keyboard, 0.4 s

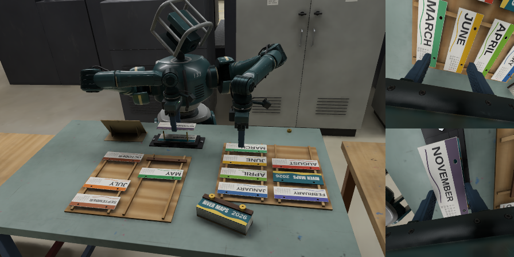R -114 613 1074, 1 100 0, -19 0 -98, 55. L 137 599 919, -1 100 -1, -18 -1 -98, 70. Base. Camera 696, -4 51 86, 100 7 0

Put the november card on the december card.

R> a1 f4 s7 x6
